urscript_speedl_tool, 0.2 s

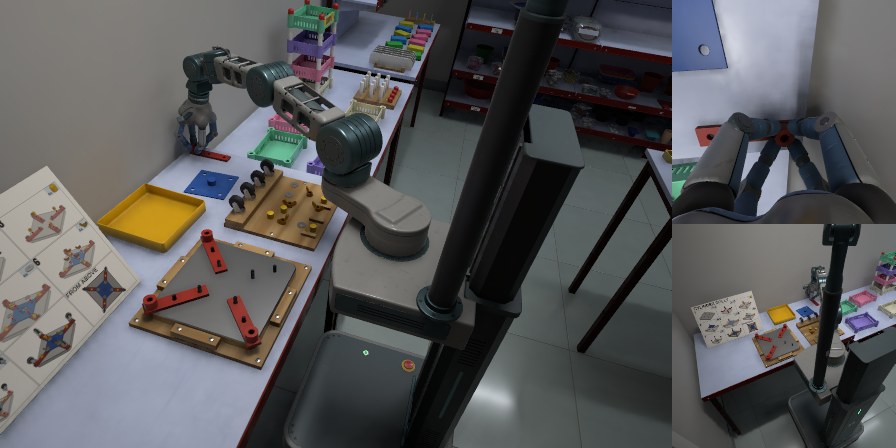R -381 736 1241, -17 99 4, -49 -12 86, 20, tips 0 -19 157, 20 0 157, 0 20 157, -19 0 157. Base. Camera 754, 6 63 77, 100 -9 0

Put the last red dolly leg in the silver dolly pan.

speedl(in_tool([0.000, -0.001, -0.017, 0.00, 0.00, 0.00]), a=5)
rq_move(249)
set_thumb([0.000, 0.065, -0.050])
set_index([-0.086, 0.000, -0.081])
set_middle([0.000, -0.086, -0.082])
set_ring([0.084, 0.000, -0.082])
set_base([0.000, 0.000, 0.00])
